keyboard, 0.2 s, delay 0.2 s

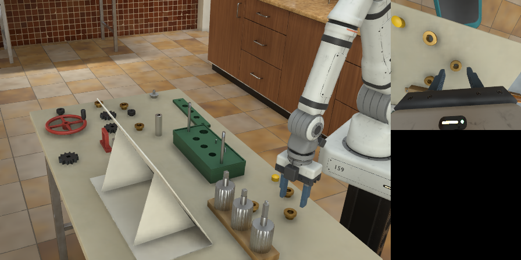R 293 708 972, 0 100 -1, 73 0 -68, 53. Base. Camera 776, 2 47 89, 100 -4 0

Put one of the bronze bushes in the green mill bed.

> f14 s1
